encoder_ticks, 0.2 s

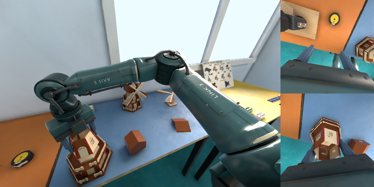R joints 110 2 -98 90 -70 83 -125, 383 74 139, 0 -1 -100, 50 -86 1, 71. L joints 124 74 -109 112 104 -99 38, 384 358 171, 0 0 -100, 1 -100 1, 84. Torso joints 257. Base. Camera 113 -35 450, 80 -33 -50, -38 -92 0
3303,2071,932,3077,1256,2997,631,71,3464,2895,806,3325,3229,917,2483,84,257,0,0,2048

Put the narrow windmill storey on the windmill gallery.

3289,2070,921,3086,1242,2982,638,60,3464,2895,806,3326,3229,917,2483,84,257,0,0,2048
